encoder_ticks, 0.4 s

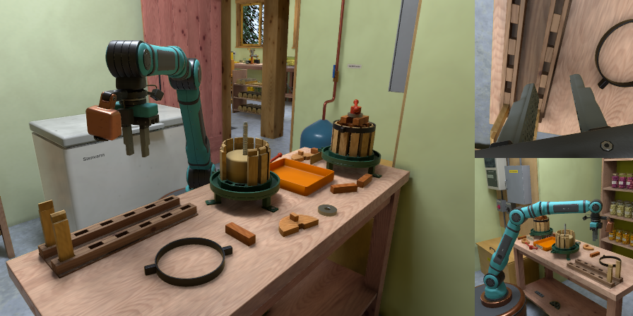R joints 2 21 65 0 93 13, 869 -24 245, 0 0 -100, 25 97 0, 34. Base. Camera 1661 273 500, -95 -5 -32, -6 100 0
2067,2292,2790,2048,3107,2195,34,0,0,2048

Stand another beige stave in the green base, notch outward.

2124,2428,2605,2048,3153,2306,34,0,0,2048
